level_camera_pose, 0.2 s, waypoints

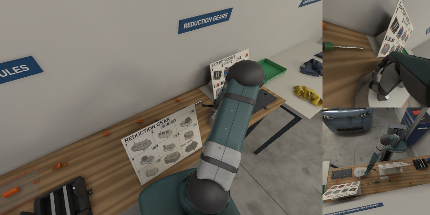R 354 779 625, 1 100 2, 41 -2 91, 5, tips 17 32 106, 18 61 108, 6 43 72. Base. Head -17 50. Camera 853, 0 76 64, 100 0 0
R588695406501600502541498591005t500500500i500500500m500500500 B500500500 E500500

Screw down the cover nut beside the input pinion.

R588695406505600501535497594005m500500501 B500500501
